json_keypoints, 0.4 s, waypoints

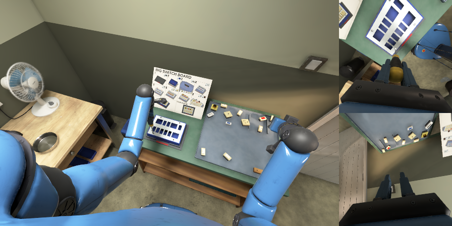R 541 -360 410, 75 -23 -62, 29 96 0, 26. L 557 227 221, 0 0 -100, -94 -35 0, 30. Base. Camera 101 15 945, 58 13 -80, 21 -98 0
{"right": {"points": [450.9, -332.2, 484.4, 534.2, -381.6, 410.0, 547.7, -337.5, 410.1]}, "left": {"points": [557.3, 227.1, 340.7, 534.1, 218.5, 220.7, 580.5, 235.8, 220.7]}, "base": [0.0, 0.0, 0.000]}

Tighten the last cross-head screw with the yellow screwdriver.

{"right": {"points": [451.6, -332.0, 484.0, 534.8, -381.5, 409.5, 548.3, -337.4, 409.6]}, "left": {"points": [561.8, 227.3, 337.3, 553.1, 232.2, 217.3, 571.1, 222.9, 217.3]}, "base": [0.1, 0.0, 0.000]}
